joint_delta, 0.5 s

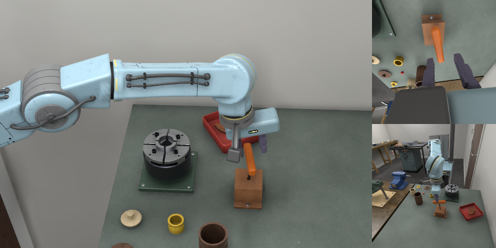R joints -14 64 2 35 -28 88 -111, 769 183 154, 12 3 -99, 98 18 13, 36. Torso joints 582. Camera 784 -719 1058, -10 73 -68, 99 10 -5

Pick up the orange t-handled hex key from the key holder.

R512537515496522455515500
